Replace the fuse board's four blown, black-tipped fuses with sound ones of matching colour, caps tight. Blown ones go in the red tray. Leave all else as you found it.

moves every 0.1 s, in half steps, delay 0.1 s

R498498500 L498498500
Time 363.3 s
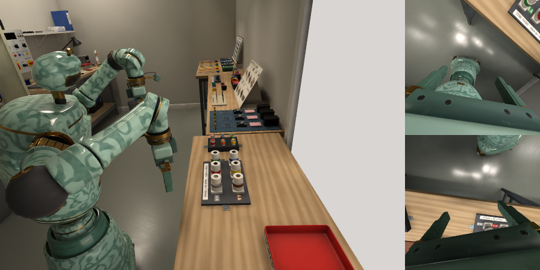C527 R468604381499600499467500594110e426563324 L436584461500600500535500406110e398534522

R498496500 L498496500
R498486499e500494500 L498486499e496488499
R498474499e498482499 L498474499e493476496
R496464499e496468501 L496464499e490468494
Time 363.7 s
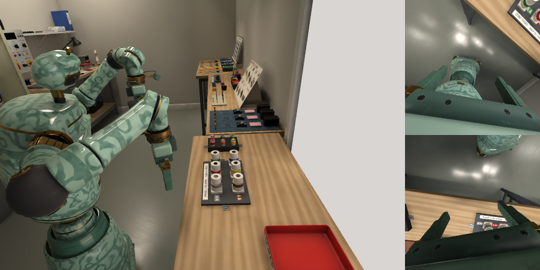C527 R468602381499600500467500594110e426562324 L436581460500600500534500406110e397533522

R496456499500500498500e494462501 L496458499e488462493
R498448500e494456501 L498450500500500498500e483456490
R500450500e495458503 L498450500e485458489
R498460500e497464503 L498458500e490464492
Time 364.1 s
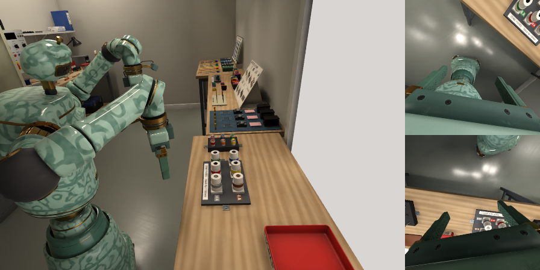C527 R467592381500600499467501594110e425554324 L435571460501600500534499406110e394524520

R498464500e496462501 L500462500e492464492
R500460500e494458501 L500460498e489460490
R500460500e494460501 L498462499e489462490
R498464500e496464501 L498464500e492466492
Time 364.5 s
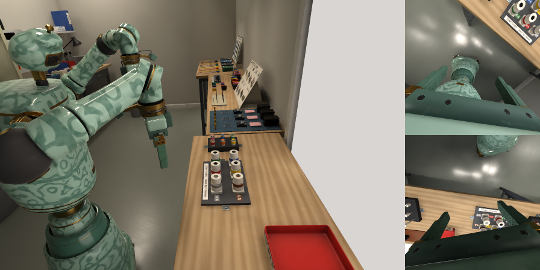C527 R467583381500600499467501594110e424545325 L435562460501600500534499406110e392515518

R498464500e496464501 L500466500e492466494
R500460500e496460501 L500462500e492462492
R500462500e496460501 L498462500e492462492
R498462500e496460501 L498460500e492462492
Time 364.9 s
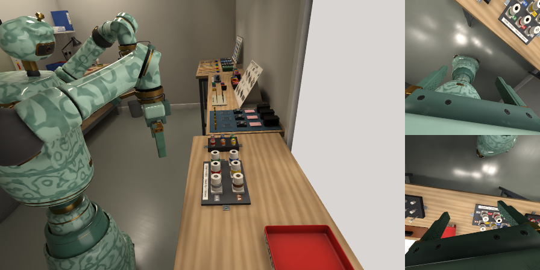C527 R467574380500600499467501594110e423534326 L435553460501600500534499406110e389505516

R498460500e497460503 L500460500e492462492
R500460500e497460503 L500462500e494464491
R500464500e497462503 L500464500e494466493
R500466500e497464503 L500464500e494466493
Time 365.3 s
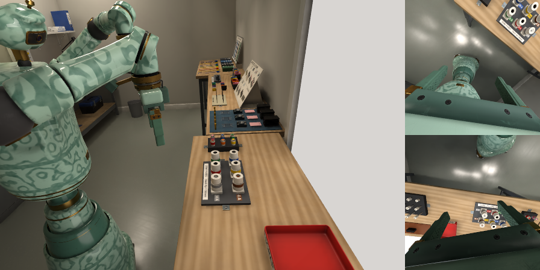C527 R467566381500600499467501594110e422527326 L435546460501600500534499406110e388499515

R500466500e499466502 L500464500e494466493
R500464502e499466502 L500466500e494466493
R500464502e499466502 L500466502e497466495
R498470500500500502500e498466500 L500470502500500502500e497468497
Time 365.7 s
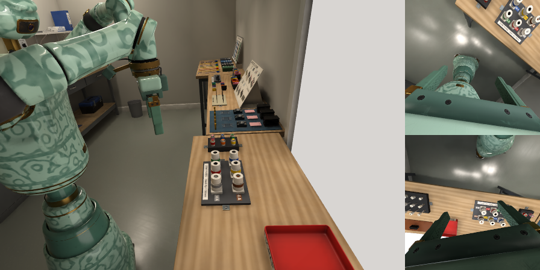C527 R468559381500600499467501594110e422519327 L436538460501600500534499406110e386491514

R500478500e498472500 L500478500e500472498
L500490500e500486500
R500498500
hold
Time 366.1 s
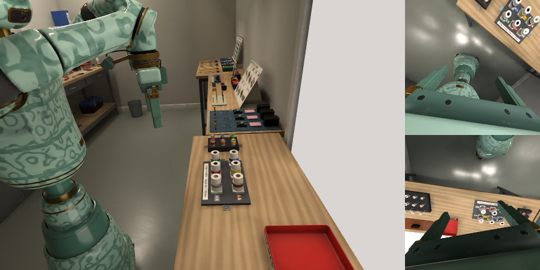C527 R468555381499600499467500594110e422513327 L436535460500600500534500406110e386486513

hold
hold
hold
hold
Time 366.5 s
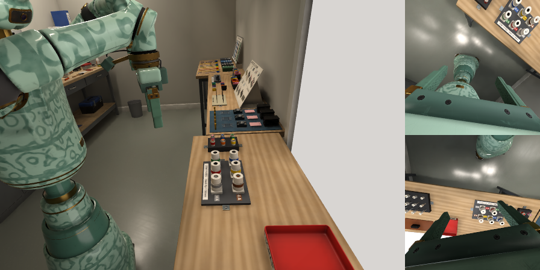C527 R468555381499600499467500594110e422514327 L436534461500600500534500406110e386486513

B502499499
B505498498
B508497498
B510496497
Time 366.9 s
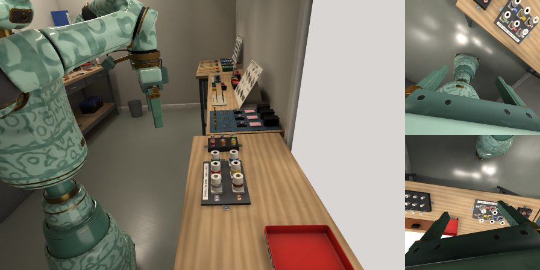C527 R469555380499600499467500594110e422514327 L437534460500600500534500406110e387486513

B512495496
B515495495
B517494495
B518493494
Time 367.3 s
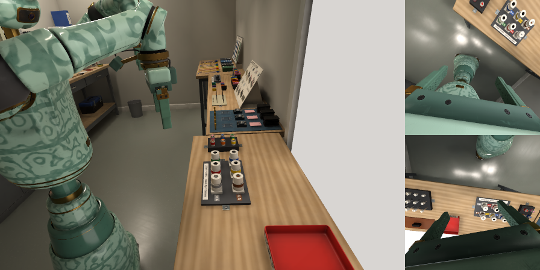C527 R475555378499600500468500595110e427514326 L444534459500600500533500406110e394486512

B520492493
B522491493
B523491492
L500500500 B525490492
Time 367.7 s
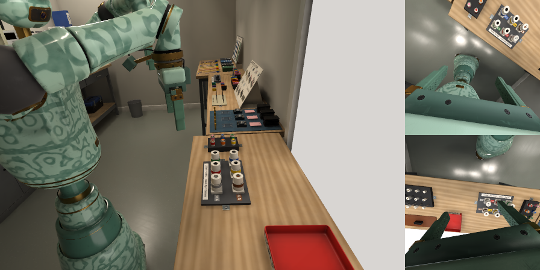C527 R483555375499600500470500595110e434514324 L455534456500600500531500405110e405486511

B526490492
B527490491
B527489491
B528489491
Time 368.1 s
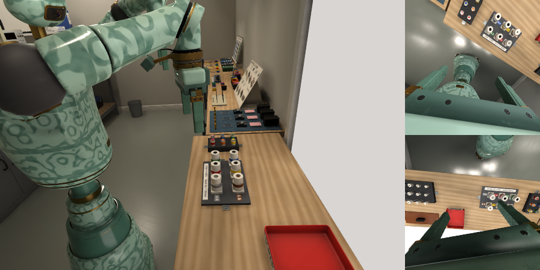C527 R494555371499600500473500596110e444514321 L468534453500600500528500404110e420486508

B528489491
B528489491
B528489491
B527490491
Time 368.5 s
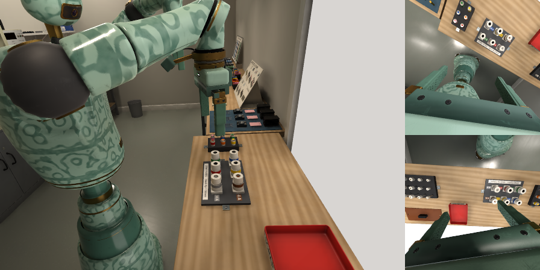C527 R506555366499600500476500597110e454514318 L482534448500600500526500403110e435486505

B526490491
B526490491
B525490492
B524491492
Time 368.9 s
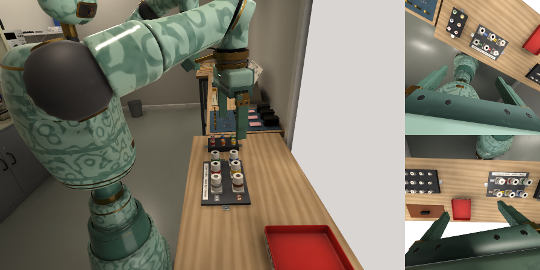C527 R517555361499600500478500598110e463514314 L495534444500600500523500403110e450486502

B522491493
B520492493
B519493494
B517494495
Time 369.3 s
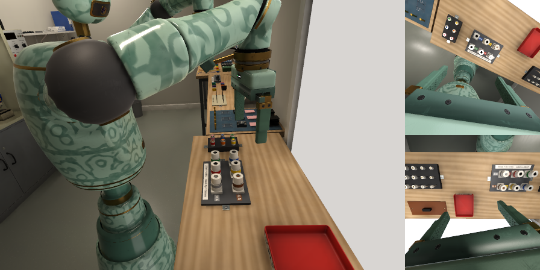C527 R525555357499600500480500598110e471514311 L505534440500600500521500402110e462486499

B515494495
B512495496
B510496497
B508497497
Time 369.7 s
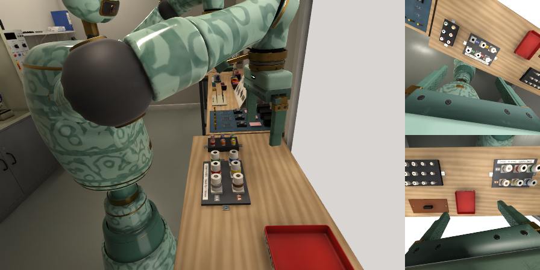C527 R531555354499600500482500598110e477514308 L512534438500600500519500402110e470486497

B505498498
B503499499
hold
hold
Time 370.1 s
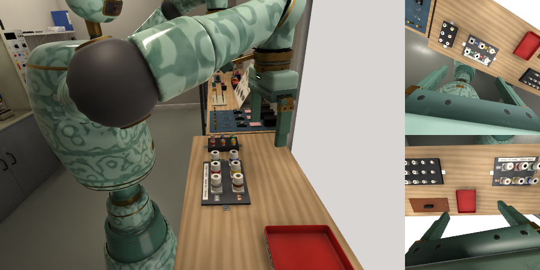C527 R533555353499600500482500598110e479514308 L514534437500600500519500402110e473486496

hold
R497518523500504500460 L504524516500502500460
R495540548500510500460 L511552530500504500460
R495556567500512500460 L517574545500506500460
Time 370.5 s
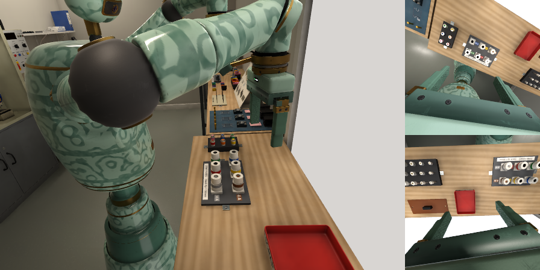C527 R532560358499600500486500599071e481514309 L515540440500600500517500401072e475489500

R494564578500514500481 L521586553500506500466
R493568582500516500500 L521590553500506500500
R493568582501516498500 L518588551500506500500
R491568582501514498500 L519588553500506500500
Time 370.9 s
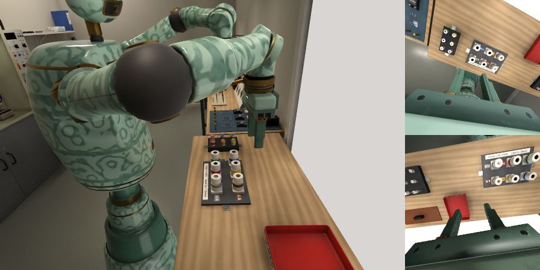C527 R531575375499600499497501600052e490516317 L520560451500600500512500401038e478499510

R491568582502514500500 L519590553500506500500
R493570582502516500500 L521590553500506500500
R493570582500516500500 L521588553500506498500
R493570582500516500500 L521588553500508498500
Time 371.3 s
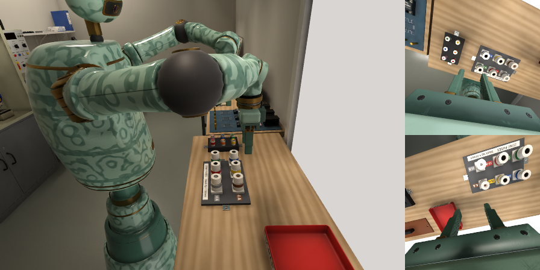C527 R530588391499600499507501600052e498519326 L524578462500600500508500400038e480508516

R493568582501516498500 L519590553500508500500
R492568580501516498500 L519590553500506500500
R492570580502516500500 L520588551500506500500
R492572580502516500500 L521588553500506498500
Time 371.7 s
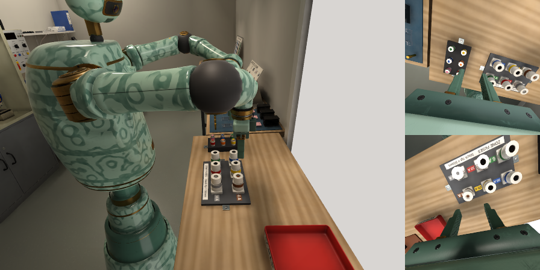C527 R528604409499600499519501598052e507525342 L528598473500600500502500400038e480519522

R493570574501514498500 L518586551500506498500
R494560555501510498500 L516572541
R497548531 L511552530502504500500
R499526513502502500500 L506526515
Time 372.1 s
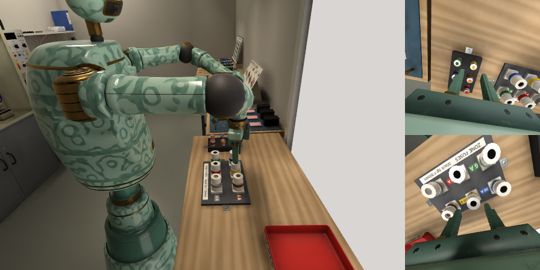C527 R527619424500600500528500596052e511536359 L533617484499600500498500400038e480532525

hold
L500498500500500498500
hold
R500500500
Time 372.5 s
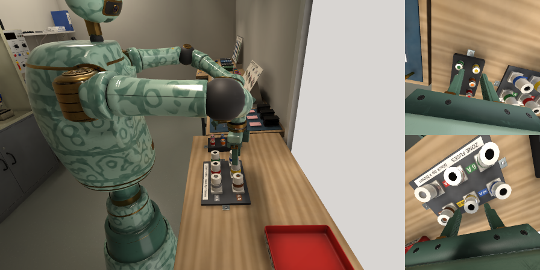C527 R527620424500600500528500596052e511537359 L533618485500600500497500400038e480533525

L500498498
hold
L498496499
L498496499
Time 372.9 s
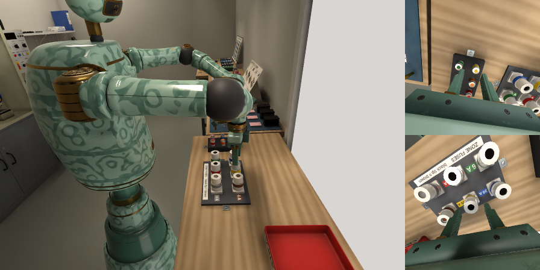C527 R527620424500600501528500596052e511537359 L533618485500600500498500400038e480533525

L500498498
hold
hold
hold
R497514497500500498495
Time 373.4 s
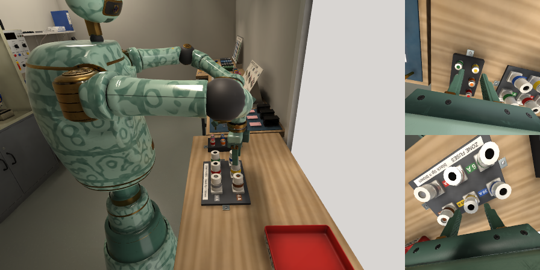C527 R527620424500600501528500596052e511537359 L533618485500600500498500400038e480533525

R495528495500500498490
R495532497
R498528499
R500516500
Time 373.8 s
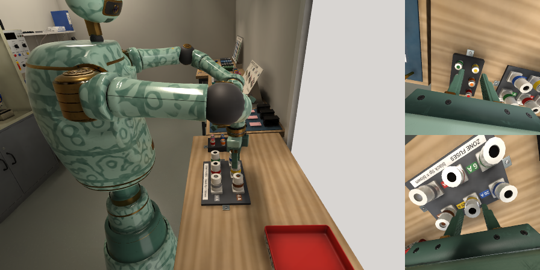C527 R526625423500600500528500596042e511540359 L533618484500600500498500400038e480533525

R498504500
hold
R498498499500500500460
R500498498500500500460
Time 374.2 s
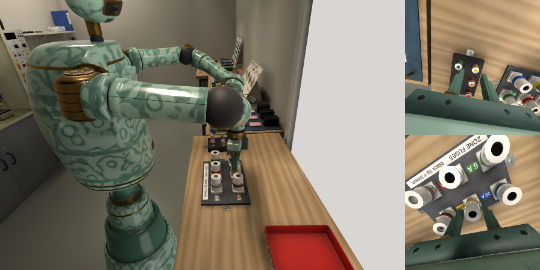C527 R526628423501600500528500596042e511541360 L533618485500600500498500400038e480533525

R500500500500500500465
hold
hold
R500500498498494500500
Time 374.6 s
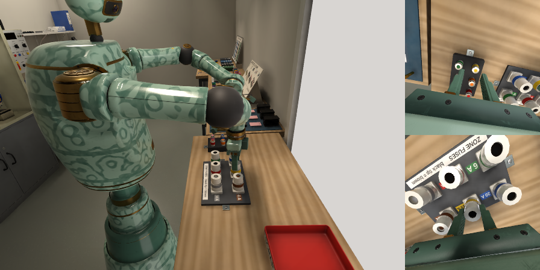C527 R526628423500600500528499596033e511541360 L533618485500600500498500400038e480533525

R500500498498482500500
R500498498498446500500
R500498498498408500500
R500498498498392500500
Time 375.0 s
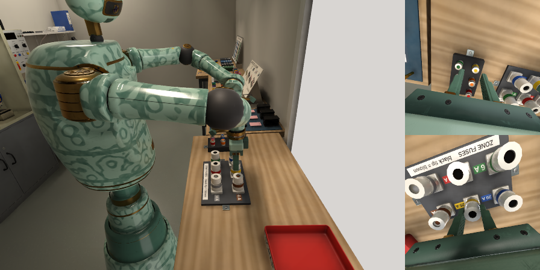C527 R526628424500600501500499600033e511542359 L533618485500600500498500400038e480533525

R500498498498390500500
R500498498498390499500
R500498498498392499500
R500498498498392499500
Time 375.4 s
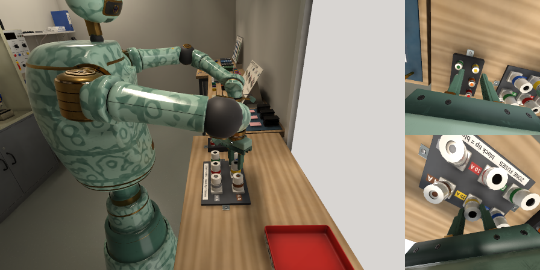C527 R526627424500600501425499566033e510546358 L533618485500600500498500400038e480533525

R500500498498390499500
R500500498498390499500e498506500
R500500498500392498500
R500500498500392498500
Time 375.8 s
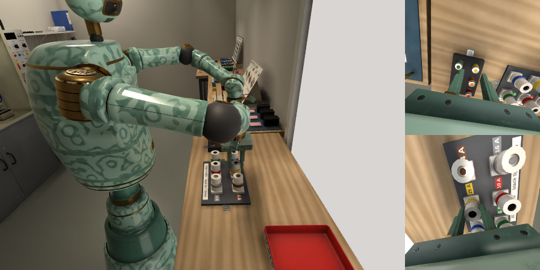C527 R526627424499600501401499489033e509549357 L533618485500600500498500400038e480533525

R500500498499390496500
R500500498500390498500
R500500498500392498500
R500500498500392498500
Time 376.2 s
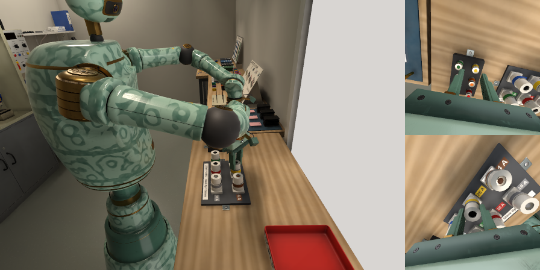C527 R526627424499600500442499419033e509551357 L533618485500600500498500400038e480533525

R500500498501390498500
R500500498501390498500
R500500498501392498500
R500500498500392500500e499504496
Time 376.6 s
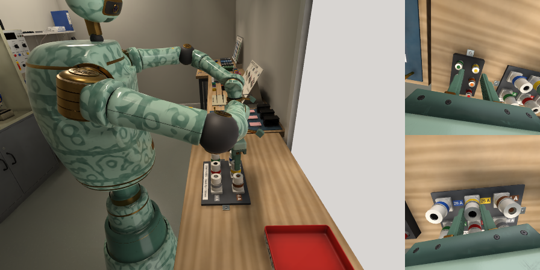C527 R526627424500600500531500405033e507555356 L533618485500600500498500400038e480533525

R497500497500394500500
R499500496500414500500
R499500496500446500510
R499500496500514500500
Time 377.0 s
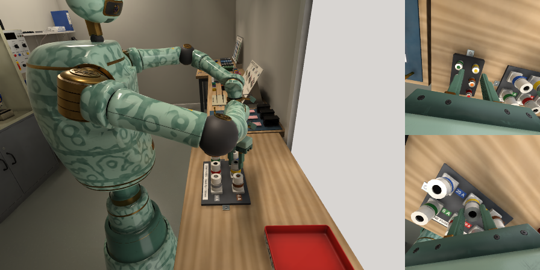C527 R526627424500600500581500442033e507556356 L533618485500600500498500400038e480533525

R499500496500578500500
R498498500502604500500
R499498502502608500500
R499498502500610500500
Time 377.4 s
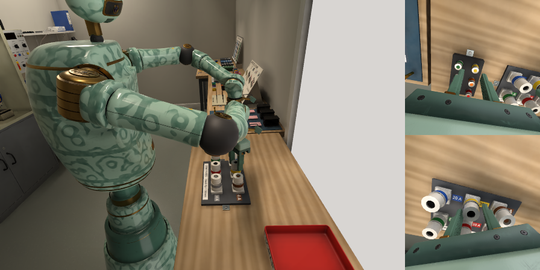C527 R526627423500600500535500406043e508555355 L533618484500600500497500400038e480533525

R498500500500610500500
R498498500500608500500
R498498500500608500500
R500500500500610500500
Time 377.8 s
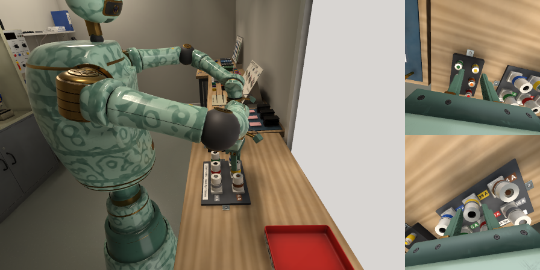C527 R526627423500600500454500411043e508552356 L533618484500600500498500400038e480533525

R500500500500610500500
R498498500500608500500
R498498500502608500500
R500498500502608500500
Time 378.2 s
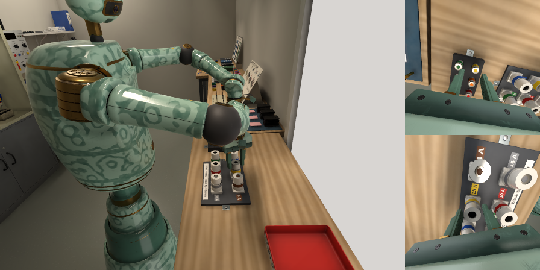C527 R526627424500600500401500485043e509549357 L533618485500600500498500400038e480533525

R500498498500610500500
R500500500500610502500e504480507
R500498500502608500500
R498498500500608500500
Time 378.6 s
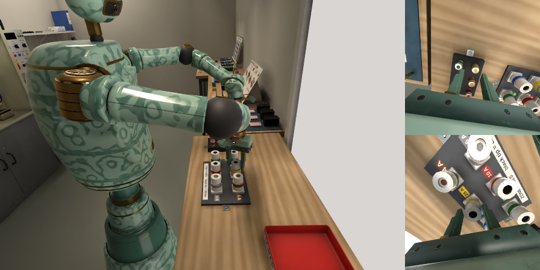C527 R526627423500600500417500556043e510546358 L533618485500600500498500400038e480533525

R498500500500608502500
R498500500500608500500
R500498500502606500500
R500498500502586500500
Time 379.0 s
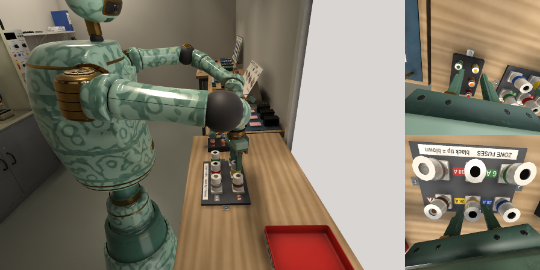C527 R526627423500600500485500599043e511543359 L533618485500600500498500400038e480533524

R498498500500554500460
R498498499500486500460
R500500498500422500460
R500500498500396500490
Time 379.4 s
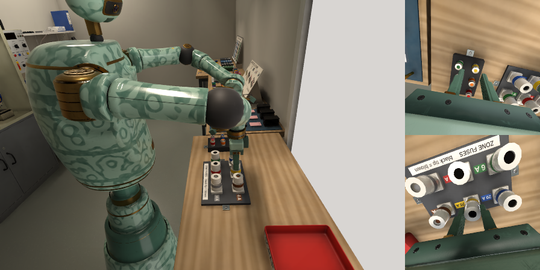C527 R526627423500600500499500600034e511542359 L533618485500600500498500400038e480533525

R500500498500390500490
R500500498498390500490
R500500498500390500500
R500500498500390498500
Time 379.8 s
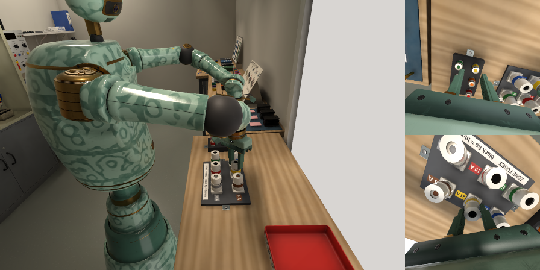C527 R526627424500600500425500567033e510545358 L533618485500600500498500400038e480533525

R500500498500390498500
R500500498498392500500e500506498
R500500498498392499500
R500500498500390498500
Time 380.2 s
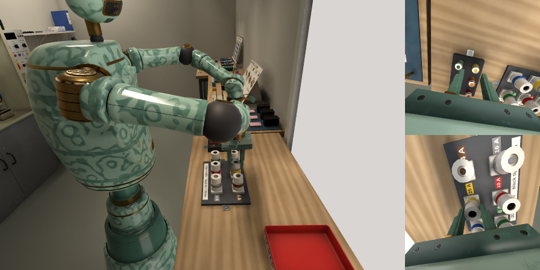C527 R526627424500600500401500489033e509548357 L533618485500600500498500400038e480533525

R500500498500390500500
R500500498500392498500
R500500498500392498500
R500500498500390500500
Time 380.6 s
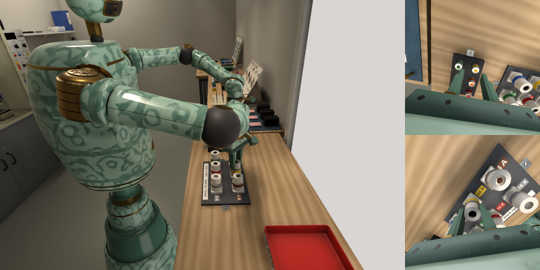C527 R526626424500600500450500413033e509552356 L533618485500600500498500400038e480533525

R500500498500390500500
R500500498500392498500
R500500498500392498500
R500500498500390500500e498504499
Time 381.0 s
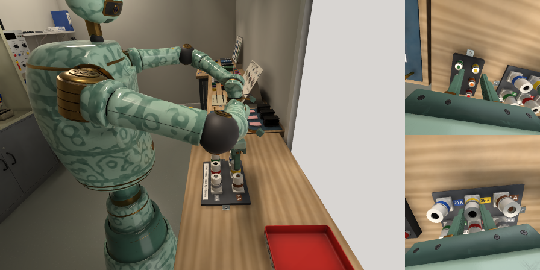C527 R526626424500600500531500405033e508555355 L533618485500600500498500400038e480533525

R499500496500394500500
R499500496500414498500
R499500496500438500500
R500500498498468500500
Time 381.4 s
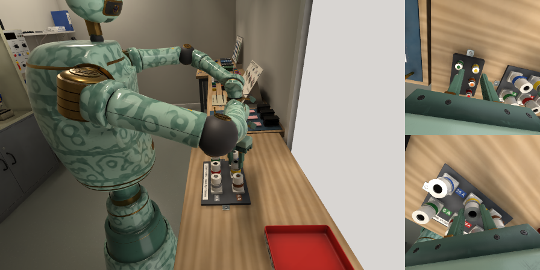C527 R526626424500600501583500444033e507556355 L533618485500600500498500400038e480533525

hold
R500500498500498500500
hold
hold
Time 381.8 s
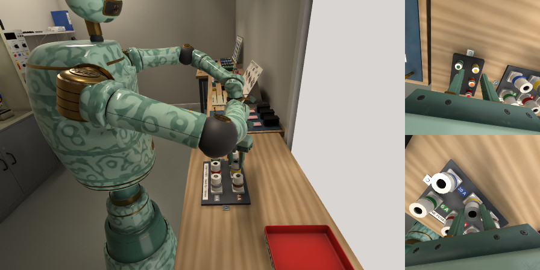C527 R526626424500600501585500448033e507556355 L533618485500600500498500400038e480533525

R500500498500548500510
R500500498500594500500
R500500498500610500500
R500500498500612500500
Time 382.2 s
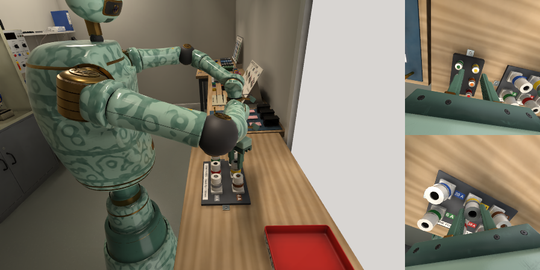C527 R526626424500600500555500416034e507555355 L533618485500600500498500400038e480533525

R498498499500612500500
R498498500500610500500
R499498502500608500500
R498498500500608500500
